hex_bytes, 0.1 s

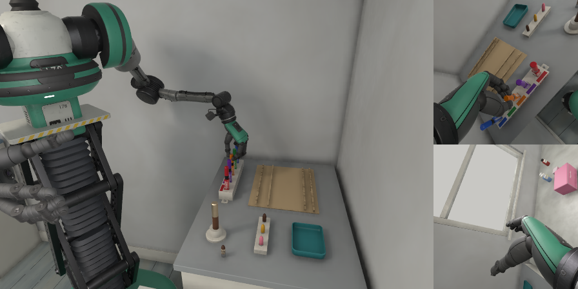R -225 175 336, 97 -17 15, 20 31 -93, 96, tips 15 -12 123, 21 106 124, 4 106 125, -13 107 122, -28 104 102. L 40 494 969, -24 96 15, -83 -28 49, 9, tips 16 -35 124, 23 -59 125, 6 -59 125, -10 -41 58, -21 -41 51. Base. Camera 610, -2 42 91, 100 4 0

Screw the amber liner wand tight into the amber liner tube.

8008008008008008000008008008008008008008008008008008008008008008007F88047FF80573AAB2FFF80080E80D800800800800800800800800800800800800800800800
